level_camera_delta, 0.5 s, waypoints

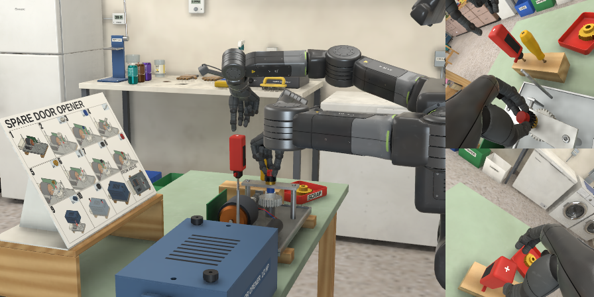R 47 368 1964, -5 100 4, 38 -2 92, 58, tips 15 10 124, 24 83 126, 6 83 126, -10 40 66, -21 39 60. L 132 457 1752, 0 100 0, 50 0 -86, 14, tips 14 -31 124, 24 -59 125, 6 -61 125, -10 -43 56, -22 -42 51. Base. Camera 630, 0 22 98, 100 0 0

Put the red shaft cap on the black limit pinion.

R500500500500500500499t500500500i500501500m500501500r500500500l500500500 L500471499500500500514t501503500i500493500m500494500r500502506l500501504 B500500500
